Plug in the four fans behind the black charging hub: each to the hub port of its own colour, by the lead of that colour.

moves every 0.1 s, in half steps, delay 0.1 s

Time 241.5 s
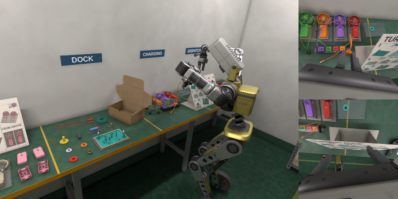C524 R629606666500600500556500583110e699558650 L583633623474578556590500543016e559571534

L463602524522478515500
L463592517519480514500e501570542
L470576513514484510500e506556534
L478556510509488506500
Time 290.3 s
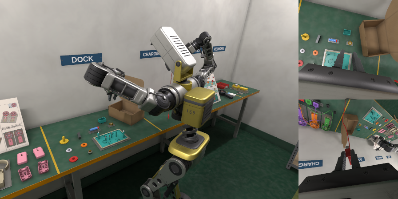C524 R552560558430570516479501402016e620575588 L445623516473588539582500558025e449555426

hold
hold
hold
hold
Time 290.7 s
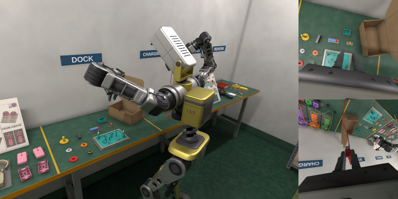C524 R552560558430570516479501402016e620575588 L445623516473588539582500558025e449555426

hold
hold
hold
hold
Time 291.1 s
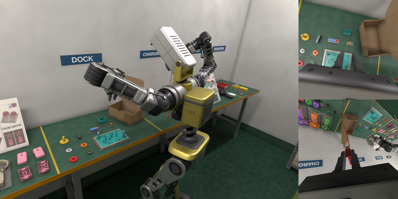C524 R552560558430570516479501402016e620575588 L445623516473588539582500558025e449555426

hold
hold
hold
hold
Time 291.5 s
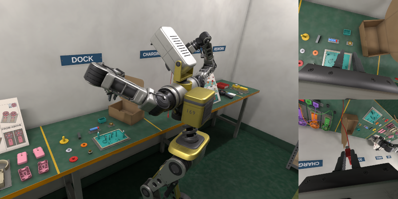C524 R552560558430570516479501402016e620575588 L445623516473588539582500558025e449555426

hold
hold
hold
hold
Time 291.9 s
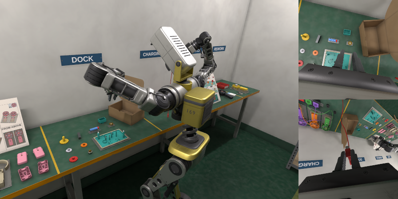C524 R552560558430570516479501402016e620575588 L445623516473588539582500558025e449555426

hold
hold
hold
hold
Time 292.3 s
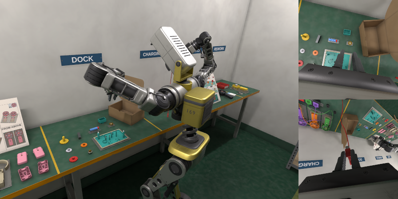C524 R552560558430570516479501402016e620575588 L445623516473588539582500558025e449555426

hold
hold
hold
hold
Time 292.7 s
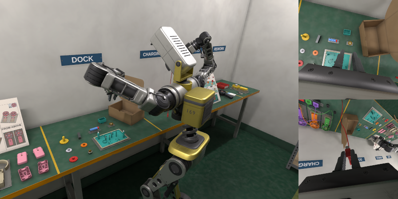C524 R552560558430570516479501402016e620575588 L445623516473588539582500558025e449555426

hold
hold
hold
hold
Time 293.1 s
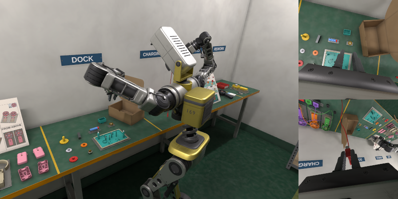C524 R552560558430570516479501402016e620575588 L445623516473588539582500558025e449555426

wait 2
R500508500e500508500 L500508500e500508500
R500522500e500522500 L500522500e500522500
R500534500e500534500 L500534500e500534500
R500534500e498534501 L500536500e500536500
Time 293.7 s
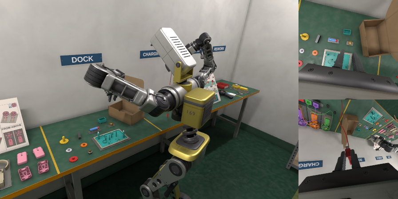C524 R552562558430570516479501402016e620577588 L445625516473588539582500558025e449557426

R500524500e498524501 L500524500e500526500
hold
L500500500
hold
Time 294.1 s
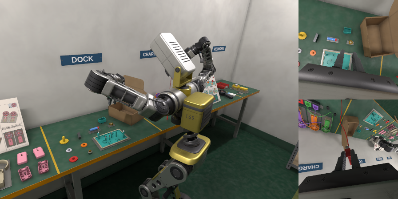C524 R552568558430569516479500402016e620583588 L445630516473588539582500558025e449563426

hold
hold
hold
R496500501
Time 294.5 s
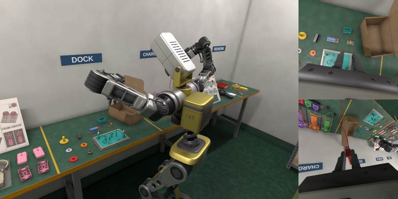C524 R552568558430570516479501402016e620583588 L445630516473588539582500558025e449563426

R491500501
R484500501500502500500
R478500503
R476500504500502500500
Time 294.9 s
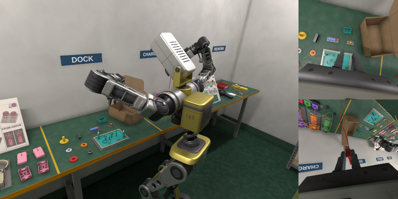C524 R550568558430570516478501402016e619582588 L445630516473588539582500558025e449563426

R476500504500502500500
R478500503498502501500
R479502502498502501500
R478512503500502500500
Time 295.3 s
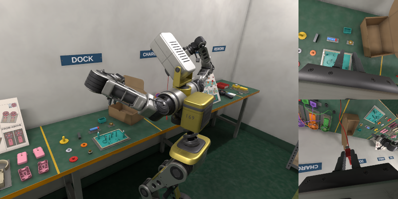C524 R545568559430570517477500403016e617580589 L445630516473588539582500558025e449563426

R476526507500502500500
R476546518500502500500
R479560533501504502500
R486570555501504502500
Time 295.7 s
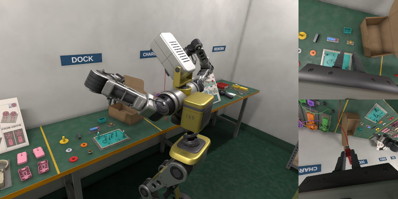C524 R540573560431570518475500403016e617582590 L445630516473588539582500558025e449563426

R495572573498506501500
R510568587498510501500
R520564595501514502500e554574455
R530564596503518501500e552572451
